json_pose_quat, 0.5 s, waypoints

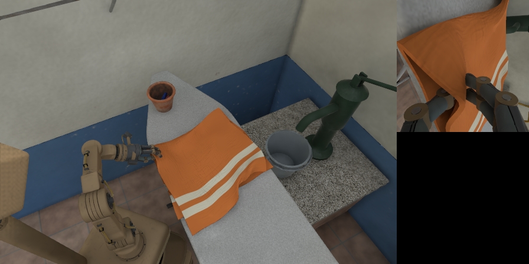R 345 -15 926, 50 -67 -54, 33 -43 84, 0, tips 0 -8 123, 10 6 124, -10 7 124. Camera -82 -350 1791, 54 21 -82, 33 -94 -3
{"arm": {"position": [0.345, -0.015, 0.926], "rotation": [0.454, 0.833, 0.278, 0.150], "gripper": 0.000, "thumb": [0.000, -0.008, 0.123], "index": [0.010, 0.006, 0.124], "middle": [-0.010, 0.007, 0.124]}}

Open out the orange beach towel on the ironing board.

{"arm": {"position": [0.369, 0.018, 0.922], "rotation": [0.454, 0.833, 0.279, 0.151], "thumb": [0.000, 0.017, 0.108], "index": [0.010, -0.014, 0.113], "middle": [-0.010, -0.014, 0.113]}}
